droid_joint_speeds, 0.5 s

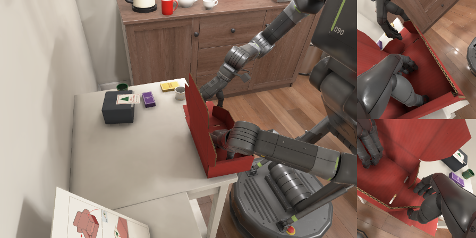R joints 14 29 -34 115 14 -75 44, 417 -140 818, -2 13 -99, 100 2 -2, 43, tips 15 17 124, 21 75 125, 4 76 125, -12 74 122, -28 76 109. L joints 44 26 -57 80 78 -65 -59, 452 58 797, 5 0 -100, 5 100 0, 70, tips 17 -5 124, 21 -89 125, 4 -91 125, -13 -93 122, -27 -91 109. Torso joints 342. Base. Camera 736 518 1444, -20 -71 -68, -96 27 0

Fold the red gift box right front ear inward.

[-0.06, -0.10, 0.06, -0.09, -0.02, 0.37, 0.08, 1.00, 0.001, 0.038, -0.009, 0.000, -0.030, -0.004, 0.000, -0.024, -0.002, 0.000, -0.008, 0.000, 0.000, -0.010, 0.000, 0.00, 0.00, 0.00, 0.00, 0.00, 0.00, 0.00, 0.23, 0.000, 0.000, 0.000, 0.000, 0.000, 0.000, 0.000, 0.000, 0.000, 0.000, 0.000, 0.000, 0.000, 0.000, 0.000, 0.000, 0.000, 0.000, 0.000]
